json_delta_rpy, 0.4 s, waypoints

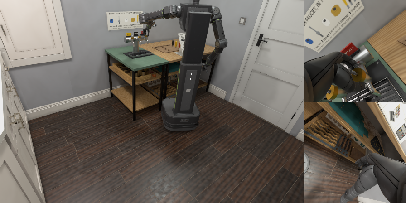R 164 -299 660, -7 -19 -98, 99 13 -10, 81, tips 13 -10 103, 18 89 104, 3 90 105, -11 90 102, -24 88 86. L 535 414 991, 0 0 -100, -80 -59 0, 39, tips 13 -14 104, 20 -64 105, 5 -65 106, -8 -33 56, -18 -32 50. Base. Camera -1793 637 1515, 83 -12 -55, -12 -99 5

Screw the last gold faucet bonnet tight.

{"right": {"position": {"x": -0.1, "y": 0.0, "z": 0.1}, "thumb": {"thumb_x": -0.1, "thumb_y": 0.1, "thumb_z": 0.0}, "index": {"index_x": 0.1, "index_y": -0.1, "index_z": 0.0}, "middle": {"middle_x": -0.1, "middle_y": -0.1, "middle_z": 0.0}, "ring": {"ring_x": -0.1, "ring_y": -0.1, "ring_z": 0.0}, "little": {"little_x": 0.0, "little_y": -0.1, "little_z": 0.0}}, "left": {"position": {"x": -0.2, "y": -0.1, "z": -0.3}, "rotation": {"roll": 0.2, "pitch": 0.2, "yaw": 0.2}, "grip": 0.40, "thumb": {"thumb_x": 0.0, "thumb_y": -4.0, "thumb_z": 0.0}, "index": {"index_x": 0.0, "index_y": 3.0, "index_z": 0.0}, "middle": {"middle_x": 0.0, "middle_y": 5.0, "middle_z": -1.0}, "ring": {"ring_x": 0.0, "ring_y": 0.1, "ring_z": 0.0}, "little": {"little_x": 0.2, "little_y": 0.0, "little_z": 0.1}}}
